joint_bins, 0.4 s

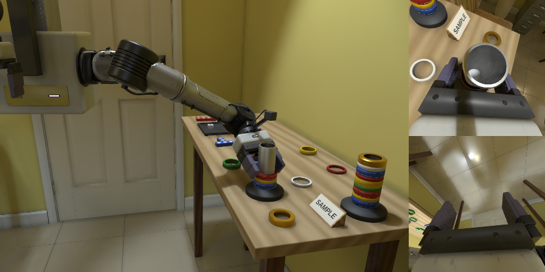R joints 107 5 -85 91 108 -96 88, 441 84 275, 0 0 -100, 0 -100 0, 94. L joints 98 19 115 101 145 76 -116, 407 714 69, 74 35 -57, 42 -91 0, 71. Torso joints 230. Base. Camera 1143 534 394, -95 3 -31, 3 100 1

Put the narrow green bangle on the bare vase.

128 128 128 128 128 128 128 255 129 128 127 137 128 135 124 195 128 128 128 128
